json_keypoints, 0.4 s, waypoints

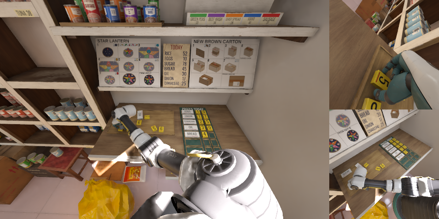R 663 -214 24, 12 -12 -98, 77 63 2, 26, tips 15 18 125, 16 74 126, 6 44 74, -10 40 66, -22 39 59. Base. Head -45 40. Camera 53 -63 660, 54 -54 -65, -71 -71 0
{"arm": {"points": [648.1, -198.9, 142.4, 645.3, -228.0, 23.8, 680.6, -199.0, 24.6], "thumb": [15.3, 18.4, 124.9], "index": [15.5, 74.5, 125.6], "middle": [6.3, 43.7, 74.0], "ring": [-9.7, 40.5, 66.0], "little": [-21.8, 39.5, 59.3]}, "base": [0.0, 0.0, 0.000], "head": [-0.785, 0.699]}

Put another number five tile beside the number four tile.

{"arm": {"points": [648.1, -198.9, 142.5, 654.2, -220.7, 24.1, 671.9, -206.2, 24.5], "thumb": [15.4, 28.3, 123.5], "index": [15.6, 66.0, 124.2], "middle": [6.3, 43.8, 73.9], "ring": [-9.8, 40.1, 65.6], "little": [-21.6, 39.5, 59.4]}, "base": [-0.2, 0.1, 0.001]}
